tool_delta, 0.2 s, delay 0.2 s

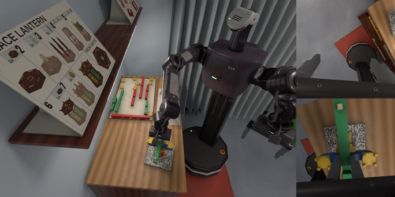R 43 810 478, 0 100 0, -96 0 28, 19. L 418 572 322, 0 100 -1, -71 1 70, 110. Base. Camera 1806, -2 69 72, 100 3 0

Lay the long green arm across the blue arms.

R501500510500500500481 L500500500500500500500 B500500500
